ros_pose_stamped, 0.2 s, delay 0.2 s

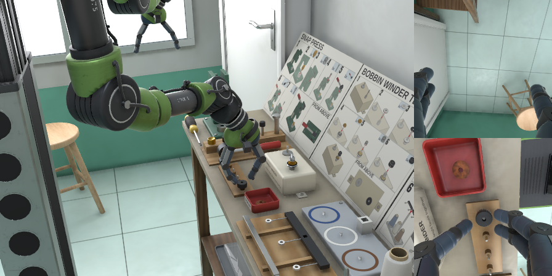R 404 19 50, -2 0 -100, -100 0 2, 29, tips 0 -23 146, 12 23 147, -12 23 147. L 284 730 223, 0 0 -100, -100 0 0, 126, tips 0 75 145, 12 -74 147, -12 -74 147. Base. Camera 123 -1092 689, 16 89 -42, 98 -20 -6
right_pose: {position: {x: 0.4036, y: 0.0192, z: 0.0498}, orientation: {x: 0.709, y: -0.706, z: -0.006, w: 0.007}}
right_gripper: {position: 0.0289}
right_thumb: {thumb_x: 0.0000, thumb_y: -0.0234, thumb_z: 0.1457}
right_index: {index_x: 0.0115, index_y: 0.0227, index_z: 0.1469}
right_middle: {middle_x: -0.0115, middle_y: 0.0226, middle_z: 0.1465}
left_pose: {position: {x: 0.2842, y: 0.7298, z: 0.2227}, orientation: {x: 0.707, y: -0.707, z: 0.000, w: 0.001}}
left_gripper: {position: 0.1261}
left_thumb: {thumb_x: 0.0000, thumb_y: 0.0752, thumb_z: 0.1454}
left_index: {index_x: 0.0115, index_y: -0.0741, index_z: 0.1465}
left_middle: {middle_x: -0.0115, middle_y: -0.0741, middle_z: 0.1465}
base: {forward: 0.0000, left: 0.0000, turn_left: 0.000}

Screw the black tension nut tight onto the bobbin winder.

right_pose: {position: {x: 0.4033, y: 0.0190, z: 0.0293}, orientation: {x: 0.709, y: -0.706, z: -0.007, w: 0.007}}
right_gripper: {position: 0.0295}
right_thumb: {thumb_x: 0.0000, thumb_y: -0.0229, thumb_z: 0.1457}
right_index: {index_x: 0.0115, index_y: 0.0231, index_z: 0.1470}
right_middle: {middle_x: -0.0115, middle_y: 0.0233, middle_z: 0.1465}
left_pose: {position: {x: 0.2842, y: 0.7298, z: 0.2228}, orientation: {x: 0.707, y: -0.707, z: 0.000, w: 0.002}}
base: {forward: 0.0001, left: 0.0000, turn_left: 0.000}
